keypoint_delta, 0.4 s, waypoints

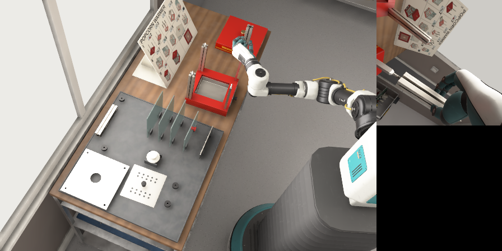R 350 1254 1189, 34 4 94, -94 2 34, 20, tips 15 29 124, 24 64 125, 6 64 125, -11 43 56, -22 42 51. Base. Camera 1583, 7 86 51, 100 -8 0

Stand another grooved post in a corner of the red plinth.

R500510500487500504514500494t502524491i498488496m499489495r500500500l501500500 B500500500
